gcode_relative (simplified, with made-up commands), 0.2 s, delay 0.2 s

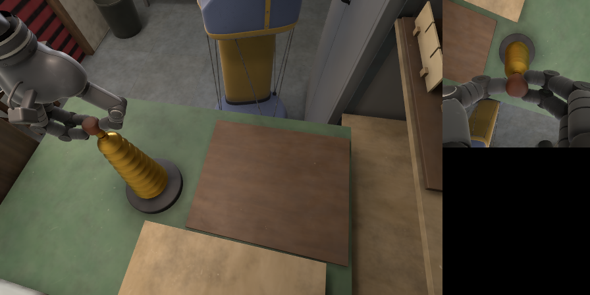R 783 -364 1267, 1 1 -100, 1 -100 -1, 19, tips 0 -23 158, 15 19 160, -15 18 159. Base. Camera 1039 -103 1624, -47 -7 -88, 5 99 -10

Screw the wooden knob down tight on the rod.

G91 G1 X-0.4 Y-0.1 Z0.0 A0.3 B0.6 C-20.9 S4.3
